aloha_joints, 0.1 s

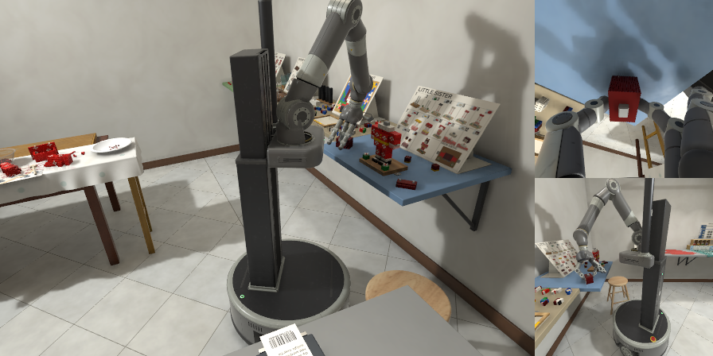R joints -29 27 28 123 -8 40 158, 260 385 827, -22 11 -97, -44 -90 0, 41, tips 0 -34 175, 30 113 167, 0 30 178, -30 116 164. Torso joints 684. Base. Camera 209 -1232 1427, -19 87 -45, 98 18 -7
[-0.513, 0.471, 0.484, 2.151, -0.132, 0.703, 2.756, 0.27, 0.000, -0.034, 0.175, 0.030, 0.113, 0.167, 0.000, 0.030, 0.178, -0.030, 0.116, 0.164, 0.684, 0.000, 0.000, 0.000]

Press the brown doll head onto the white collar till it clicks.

[-0.514, 0.470, 0.484, 2.151, -0.132, 0.704, 2.757, 0.17, 0.000, -0.010, 0.168, 0.030, 0.110, 0.169, 0.000, -0.005, 0.164, -0.030, 0.108, 0.169, 0.684, 0.000, 0.000, 0.000]
